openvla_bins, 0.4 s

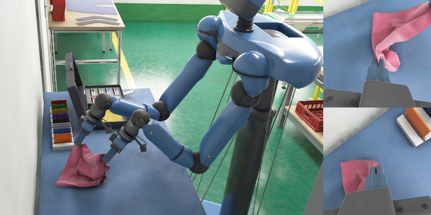R -364 150 1664, -54 78 31, 9 -32 94, 2. L -222 209 1550, -62 73 28, 15 -23 96, 2. Base. Camera 1102, 8 -86 -50

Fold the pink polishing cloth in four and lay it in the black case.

149 105 138 97 163 153 8 139 121 121 98 159 142 8 128 128 128
